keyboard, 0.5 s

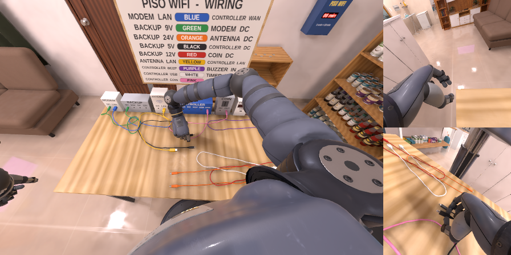R -16 582 356, 22 97 2, 15 -1 -99, 1, tips 18 34 106, 18 56 108, 7 45 62, -11 43 56, -22 42 51. L -549 450 98, -12 93 33, 94 0 33, 22, tips 14 -28 124, 23 -65 125, 7 -66 125, -10 -40 66, -22 -39 59. Base. Head -26 54. Camera 624, 0 81 58, 100 0 0

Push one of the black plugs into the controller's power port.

R> r1 w20 q20 l1 x1
